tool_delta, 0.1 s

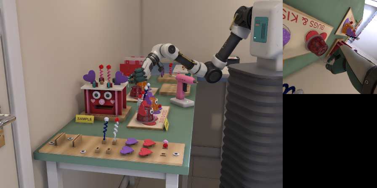R -58 333 1481, -93 35 -5, 21 45 -87, 0, tips 15 36 124, 16 56 125, 7 45 65, -10 42 58, -22 41 53. Base. Camera 434, 0 27 96, 100 0 0

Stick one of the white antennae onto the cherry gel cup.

R501501500499500500500t501505499i501495499m500500500r500500500l500500500 B500500500
